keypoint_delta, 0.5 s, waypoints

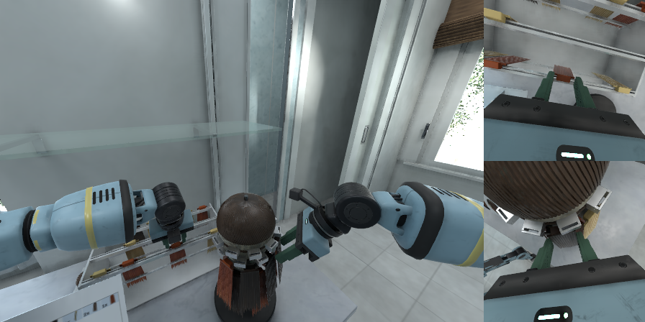R 106 356 314, -56 80 21, 35 1 94, 45. L -216 425 404, -16 94 30, 88 0 47, 39. Base. Camera 596, 0 34 94, 100 0 0

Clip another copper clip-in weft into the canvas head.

R499504501505500509496500487 L499508502500499501500499501 B500500500
